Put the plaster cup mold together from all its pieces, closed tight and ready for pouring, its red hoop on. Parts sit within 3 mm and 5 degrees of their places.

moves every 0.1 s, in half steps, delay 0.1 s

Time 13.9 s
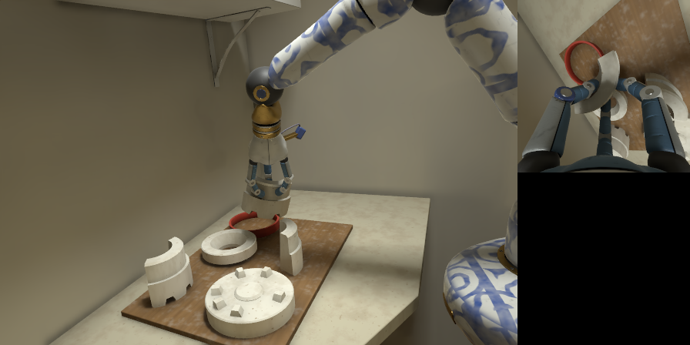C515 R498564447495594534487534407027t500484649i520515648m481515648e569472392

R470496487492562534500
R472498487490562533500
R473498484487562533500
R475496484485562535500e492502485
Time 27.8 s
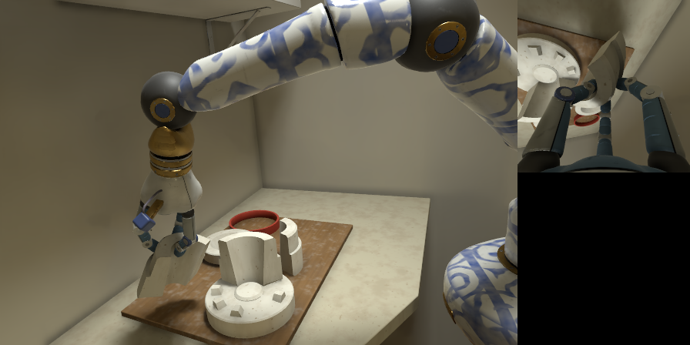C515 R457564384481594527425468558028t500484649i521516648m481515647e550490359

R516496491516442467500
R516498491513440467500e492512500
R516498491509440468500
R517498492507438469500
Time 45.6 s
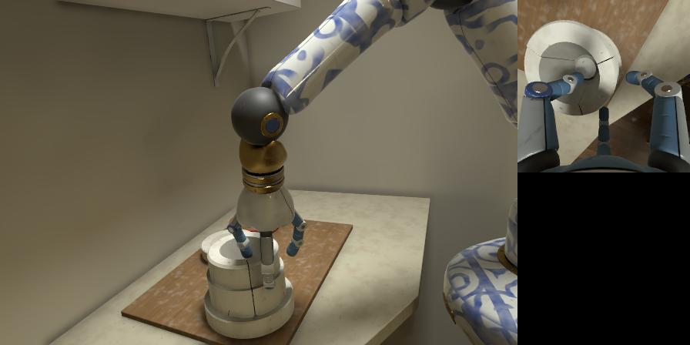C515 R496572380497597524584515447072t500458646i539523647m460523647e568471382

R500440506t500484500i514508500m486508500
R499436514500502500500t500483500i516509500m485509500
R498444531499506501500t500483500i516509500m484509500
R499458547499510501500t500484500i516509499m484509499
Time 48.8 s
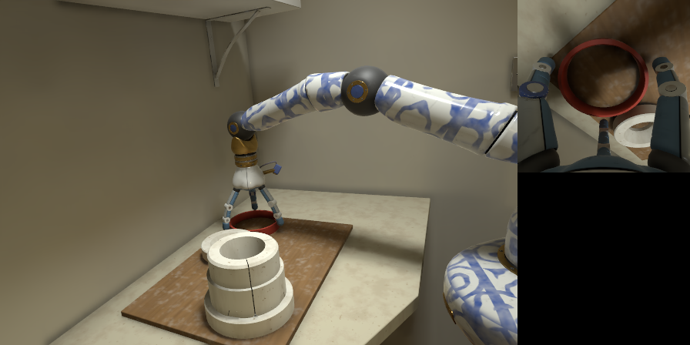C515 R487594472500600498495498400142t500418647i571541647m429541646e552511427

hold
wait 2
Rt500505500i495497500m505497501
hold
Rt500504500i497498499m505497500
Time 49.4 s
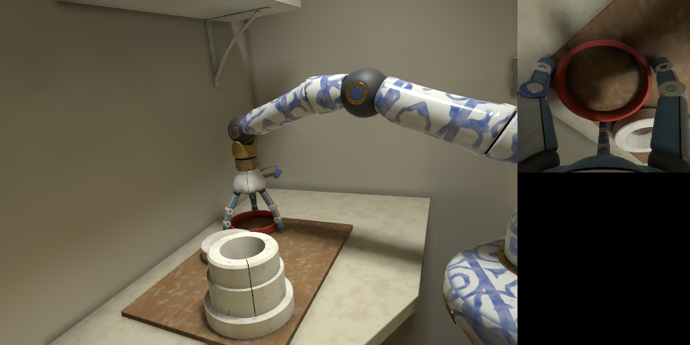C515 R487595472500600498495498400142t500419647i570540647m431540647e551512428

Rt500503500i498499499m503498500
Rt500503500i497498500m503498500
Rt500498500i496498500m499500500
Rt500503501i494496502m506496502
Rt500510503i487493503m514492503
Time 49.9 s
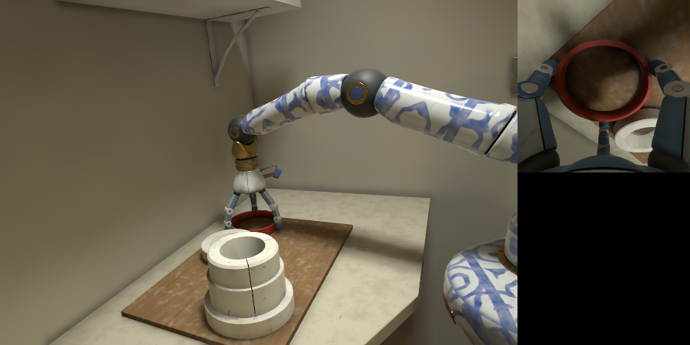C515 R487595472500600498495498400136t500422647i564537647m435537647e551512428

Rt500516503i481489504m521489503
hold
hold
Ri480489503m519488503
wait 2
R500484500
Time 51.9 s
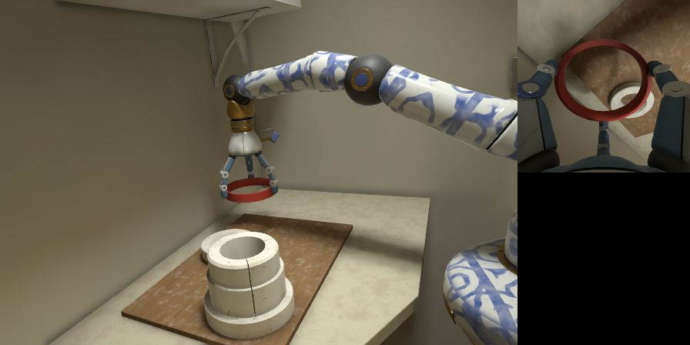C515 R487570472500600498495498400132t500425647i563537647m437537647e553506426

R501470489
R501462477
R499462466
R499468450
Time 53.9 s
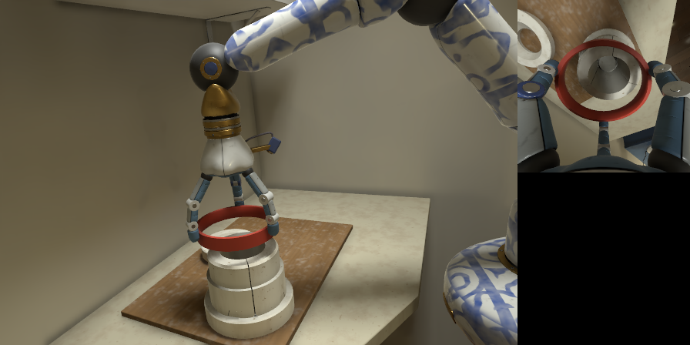C515 R484558388501600498494499400132t500425648i563537647m437537647e563475387

hold
R500500500
hold
R503500500
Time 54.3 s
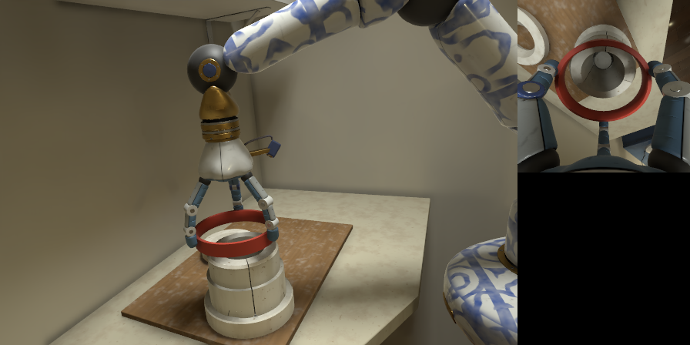C515 R483559386501600498494498400132t500425648i563537647m437537647e563475386

R507506505
R512512508503500500500
R511520506
R505526503
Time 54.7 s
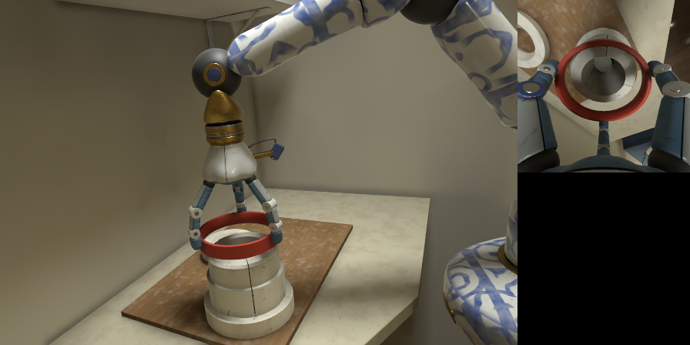C515 R485561387501600499494499400132t500425648i563537647m437537647e563474386

R501526501
R500522500
R500522500
R500528500
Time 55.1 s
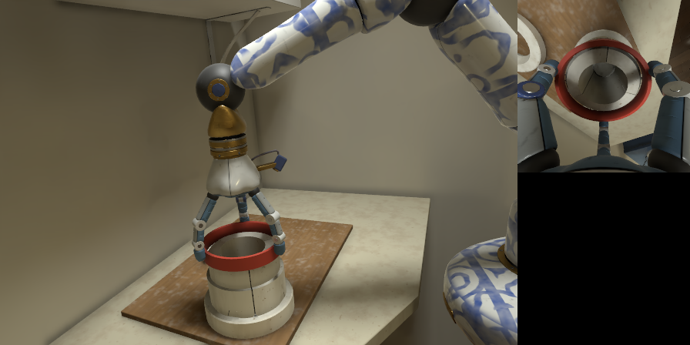C515 R485567387501600499494499400132t500425648i563537647m437537647e562475386

R500532500
R500530500
R501526499
R501520499
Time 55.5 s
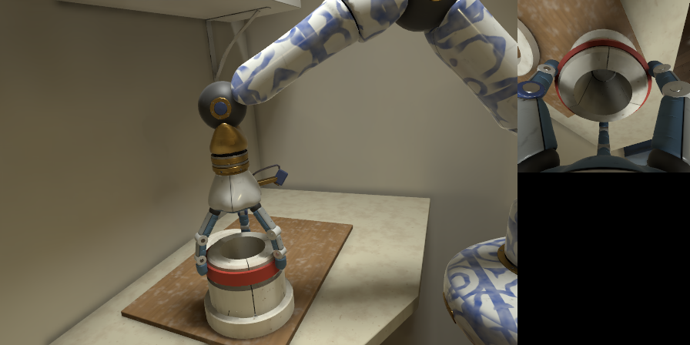C515 R485573387501600499494499400132t500425648i563537647m437537647e560477387

R500512500
hold
R500502500t501513502
hold
Rt501510502i485493503m515492503
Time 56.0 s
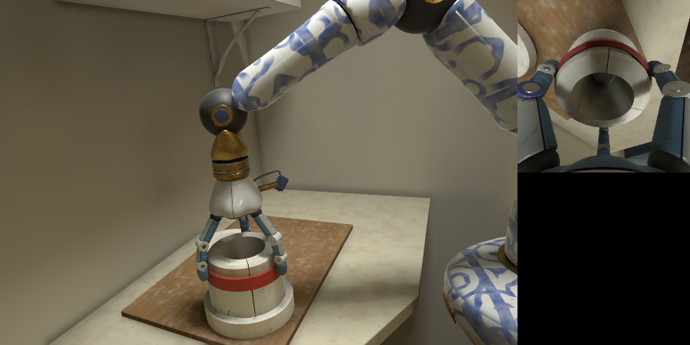C515 R486574386501600499494499400132t500425647i563537647m436537647e560477387

Rt500503501i495498501m505497501
Rt500499500i501500500m499500500
Rt500499500i501501500m499501500
Rt500498500i501501500m499501500
Ri502501501m499501501
Rt500495500i504502500m496502500
Rt500496500i504502500m496502500
Rm497502500
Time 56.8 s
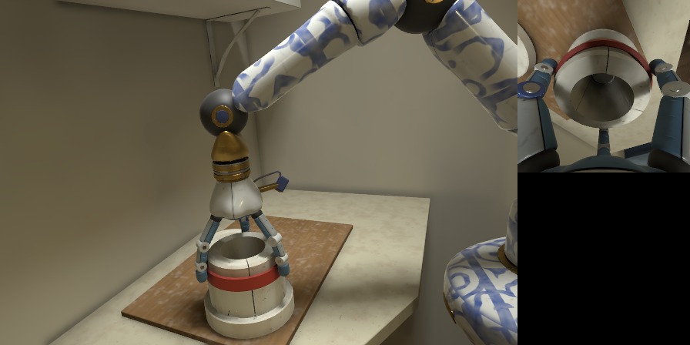C515 R486575386501600499494499400142t500418647i570541647m430541647e560477387

Ri502501500m498501500
R500496500
R500480500
R501462501
R501450501
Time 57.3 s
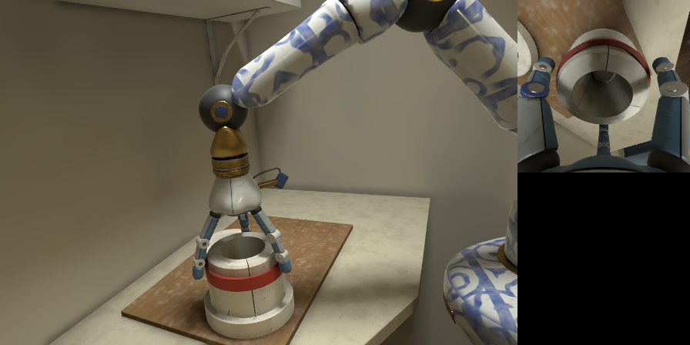C515 R485572386501600499494499400142t500418647i571541647m429541647e560477386

R500446506
R498452513
R496464520
R494474529
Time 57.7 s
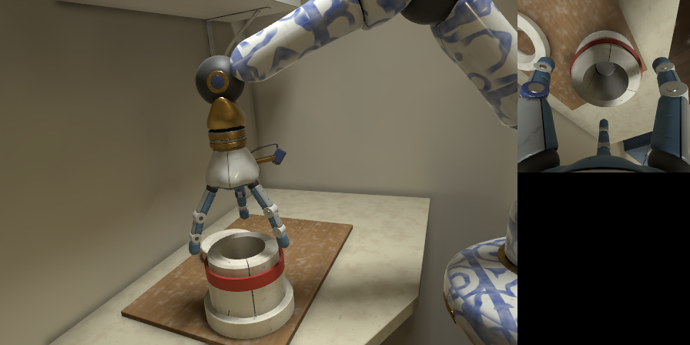C515 R485562388501600499494499400142t500418647i571541647m429541647e563475387

R491484538
R489496545
R489504553
R485514562
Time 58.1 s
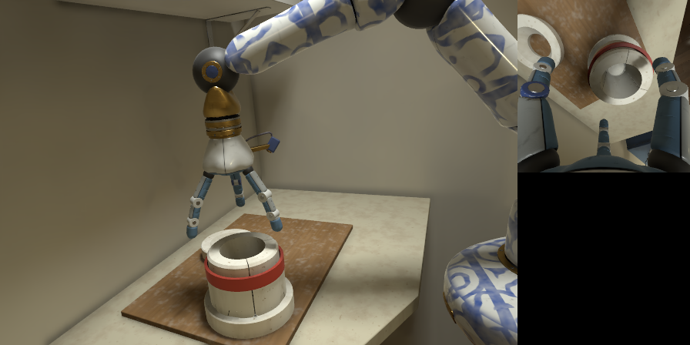C515 R483559398501600499494499400142t500418647i571541647m429541647e562476391

R485522570500500500500
R483532577
R480540582
R478548592499500501500
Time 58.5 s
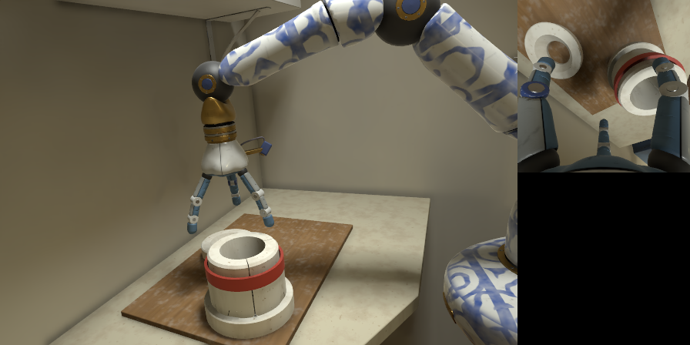C515 R479566414501600498494498400142t500418647i571541647m429541647e556483398

R476556596
R476556594
R478552584
R485540564
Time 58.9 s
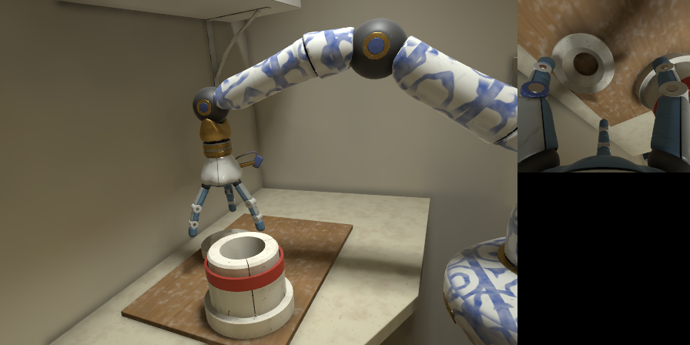C515 R474578434501600497494497400142t500418647i571541647m429541647e549496408

R490528546
R494514524
hold
hold
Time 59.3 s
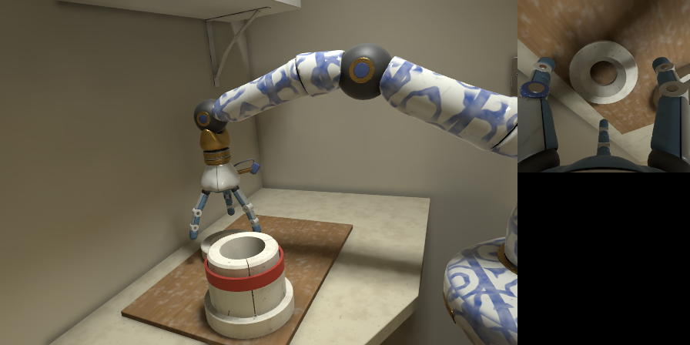C515 R473582440501600497494497400142t500418647i571541647m429541647e547501412

hold
R500514497
R499528496503500500500
R497540497
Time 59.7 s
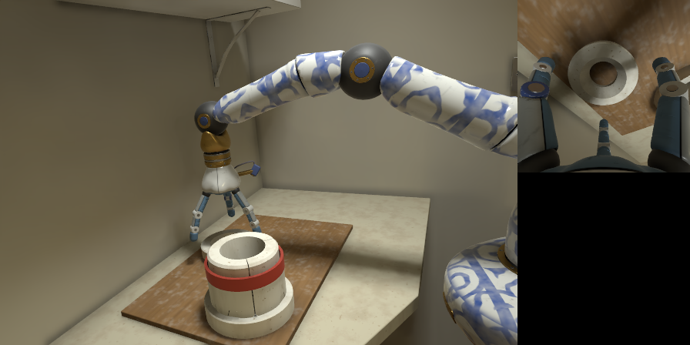C515 R473585440501600498494498400142t500418647i571541647m429541647e547502411

R499546499
R500542500
R500532500
R500516500
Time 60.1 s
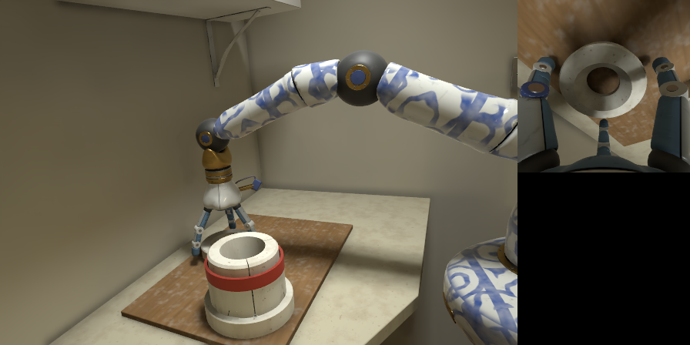C515 R473592439501600499494499400142t500418647i571541647m429541647e545504412

R500504500
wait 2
Rt500503500i497498500m502498500
R500500500t500505500i496497500m504497500
Rm504498500
Rt500504500i497498500m504498500
Rt500503500i497498500m504498500
Rt500503500i497498500
Rt500503499i497498499m503498499
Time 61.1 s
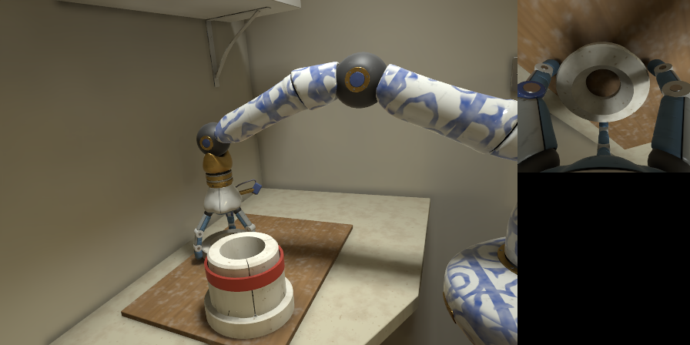C515 R473594439501600499494499400130t500426647i563536647m437536647e545505412

Ri497498499m503498499
Rt500499500i497498500m499500500
Rt500500501i499500501m502499501
Rt500512503i485491503m517491503
Rt500525502i469482501m532482501
Rt500533501i458476497m542475497
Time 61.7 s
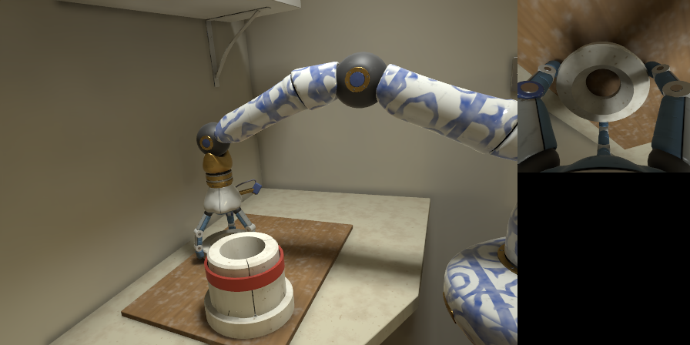C515 R473594439501600499494499400124t500429647i560535647m440535647e545505412

hold
Rm541475497
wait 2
R500484500
R500466500
R501442499
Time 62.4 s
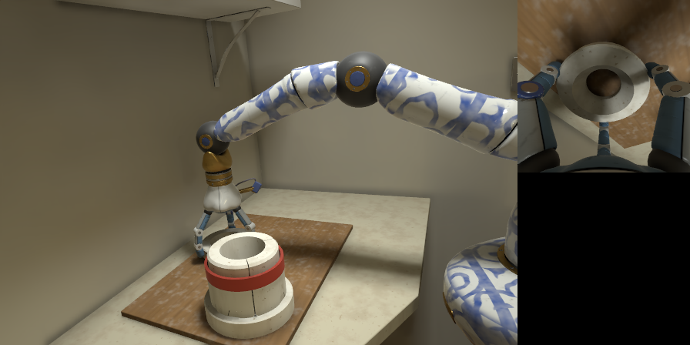C515 R473592439501600499494499400124t500429647i560535647m440536647e545505412

R501424499
R501414499
R501420499
R501436499
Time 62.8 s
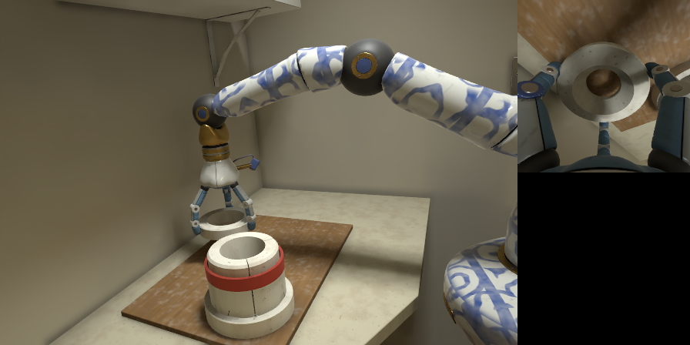C515 R473576439500600499494499400124t500429647i560535647m440536647e548500410

R501456499
R500476500
hold
hold
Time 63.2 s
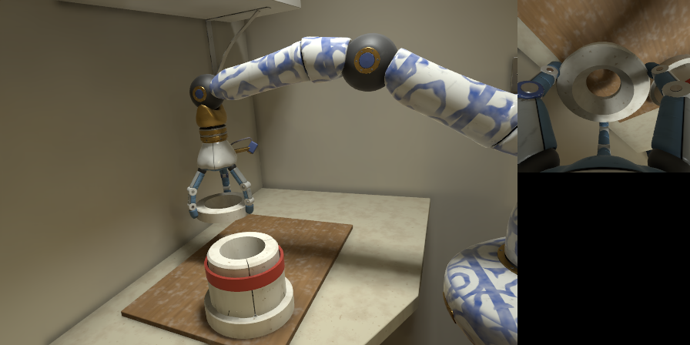C515 R473569439501600499494499400124t500429647i560535647m440536647e548498410

R503484497
R503466492
R505460485
R506462476
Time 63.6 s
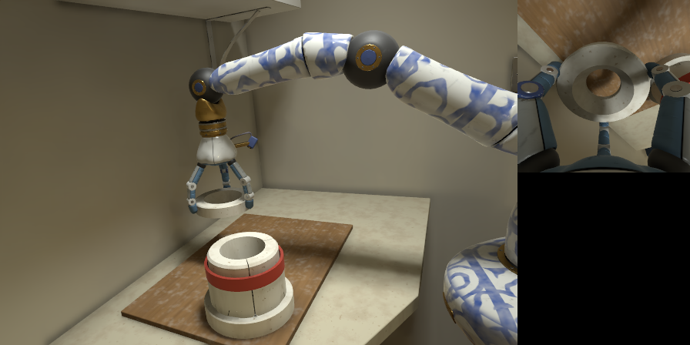C515 R473564438500600499494499400124t500429647i560535647m440536647e549496409

R509466465
R514470453
R516474443
R516480434
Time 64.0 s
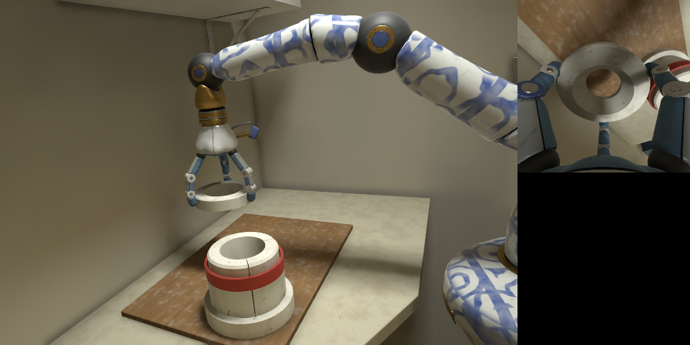C515 R475558430500600499494499400124t500429647i560535647m440536647e552491405

R519486422
R520490412
R524494401
R527500392e530462449
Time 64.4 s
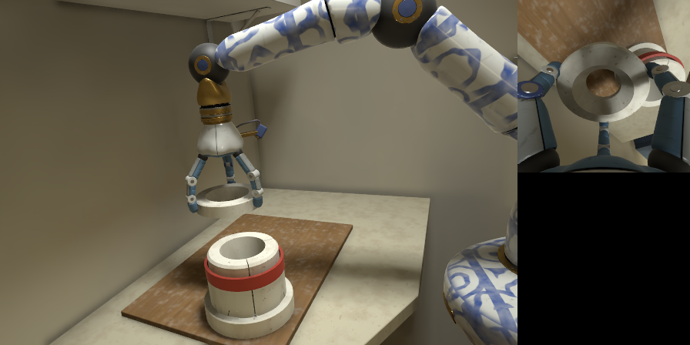C515 R480556410501600499494499400124t500429647i560535647m440536647e559479395

R527502395e527470452
R524502406e522478462
R517506429497500500500
R511508452
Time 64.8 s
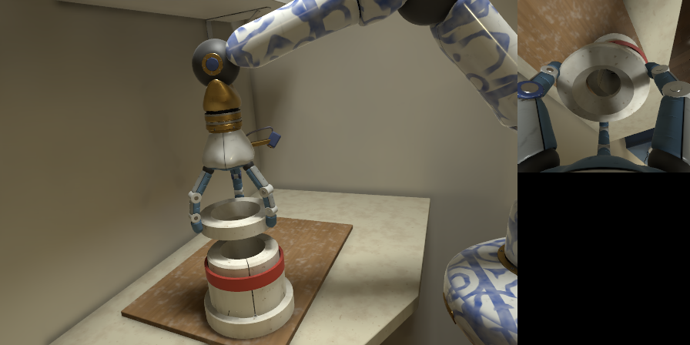C515 R484557391501600500494500400124t500429648i560535647m440536647e564475388

R506504476
hold
hold
hold
R501504501
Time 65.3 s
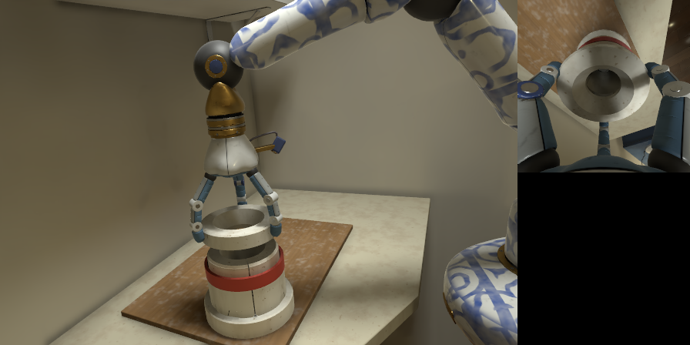C515 R485558387501600499494499400124t500429647i560535647m440536647e565474386

R501512501
R500518500
R500518500
R501518499
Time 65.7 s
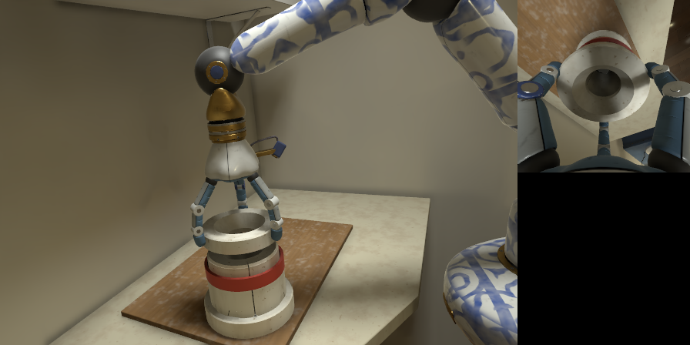C515 R485560387501600499494499400124t500429647i560535647m440536647e564474386

R501516499
R500514500
R500512500
hold
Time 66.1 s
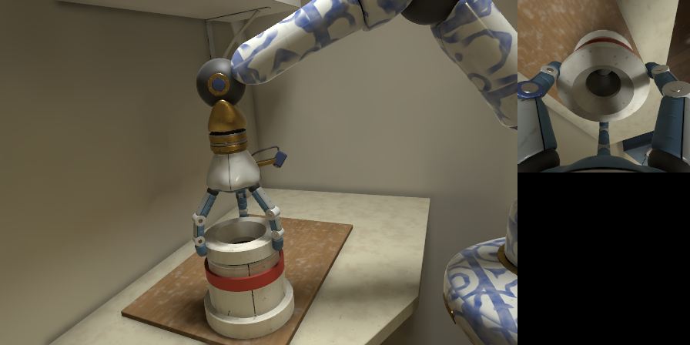C515 R486565387501600499494499400124t500429647i560535647m440536647e563475386

hold
R500502500t500523502i469481500m532480500
Rt500508501i490494502m511493502
Rt500499500i501500500m499500500
Rt500499500i501501500m499501500
R500500500t500499500i501501500m499501500
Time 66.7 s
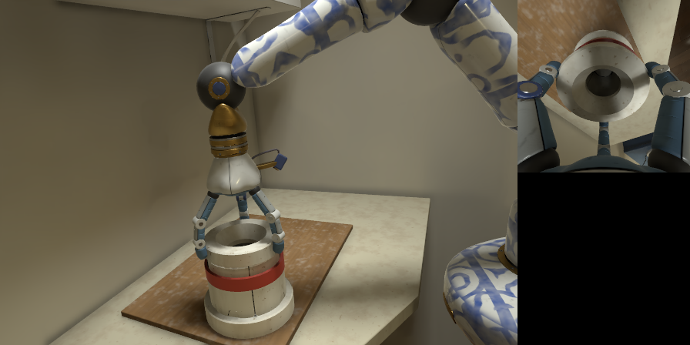C515 R486565387501600499494499400130t500426647i562536647m437537647e563475386

Rt500499500i501501500m499501500
Rt500495500i505503500m495502500
Rt500492500i508504500m492504500
hold
hold
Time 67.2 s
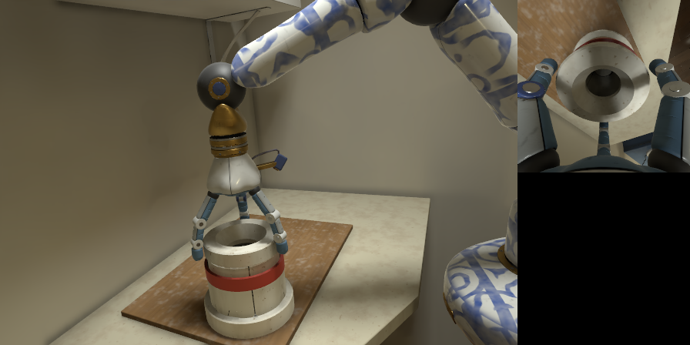C515 R486565387501600499494499400142t500419647i569540647m431540646e563475386

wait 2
R500496500
R500482500
R501466501
R503452500
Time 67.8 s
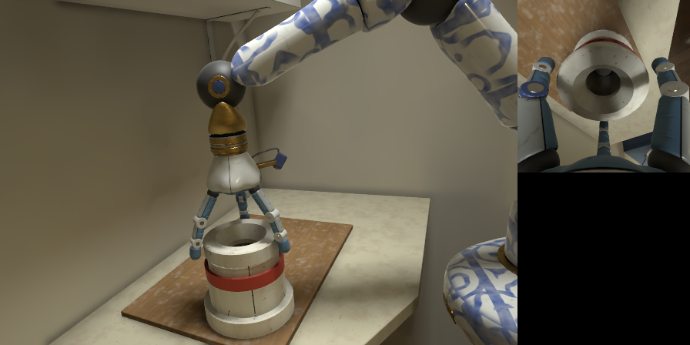C515 R486564387501600499494499400142t500418647i571541647m429541647e563475386

R504448499501500501500
R510454499501500504500
R518462500501500510500
R528468499502500514500
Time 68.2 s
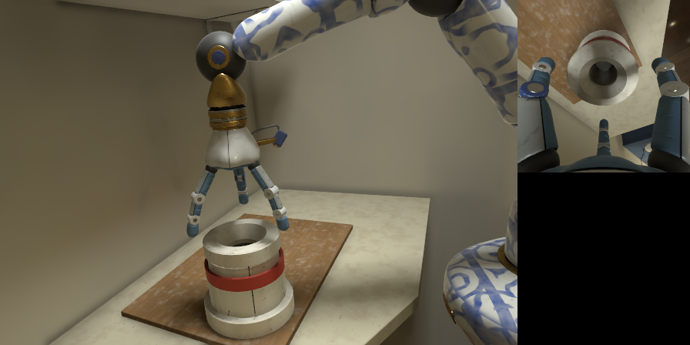C515 R487553387498600499494499400142t500418647i571541647m429541647e570470385

R538472498502500517500
R550476496502500523500
R558480496501500526500
R570482494503500527500
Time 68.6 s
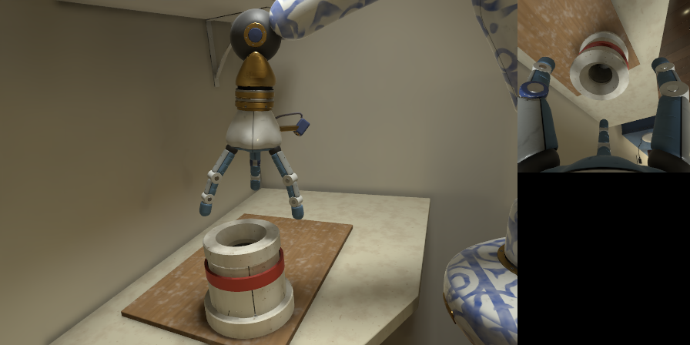C515 R495547386483599501494500400142t500418647i570541647m429541647e588462383

R574488496503500527500
R565490495502500520500
R548494497501500510500
R523498498
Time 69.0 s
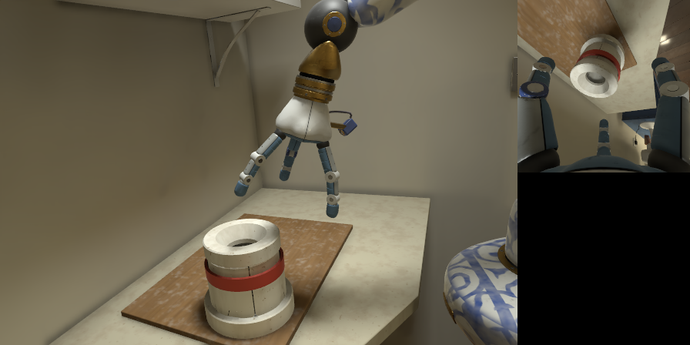C515 R509544385466594502494501400142t500418647i570541647m429541647e609458378

R507500499500500500500
R500500500
hold
hold
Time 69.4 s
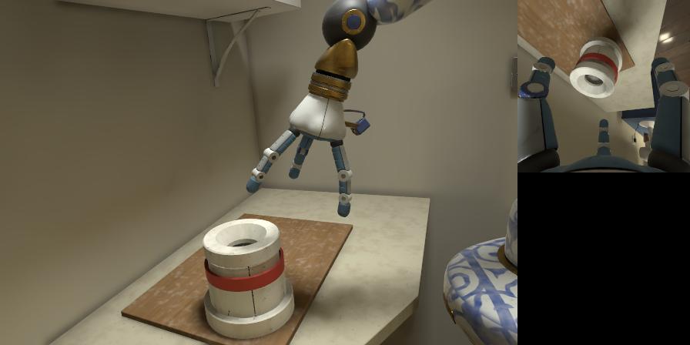C515 R511544385465594503494501400142t500418647i570541647m429541647e610458378

hold
hold
hold
hold
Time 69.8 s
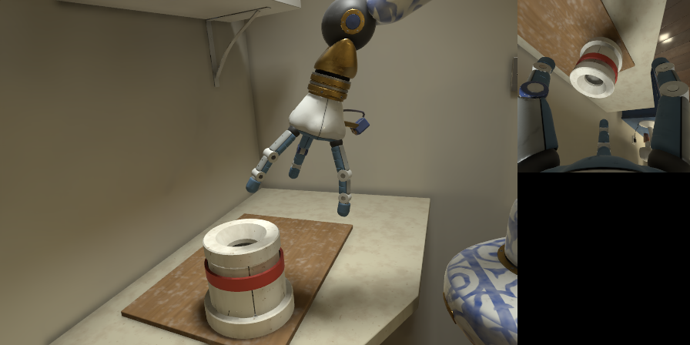C515 R511544385466594503494501400142t500418647i570541647m429541647e610458378

hold
hold
hold
hold
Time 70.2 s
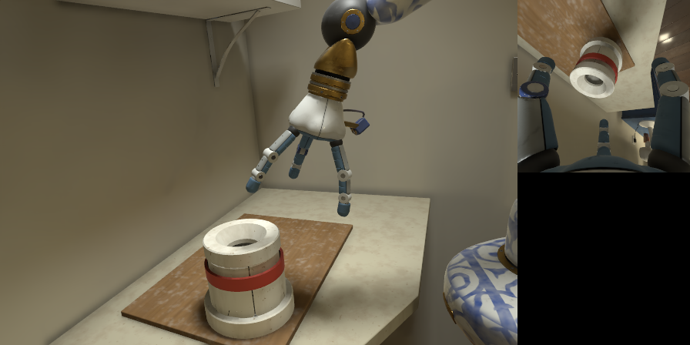C515 R511544385466594503494501400142t500418647i570541647m429541647e610458378

done
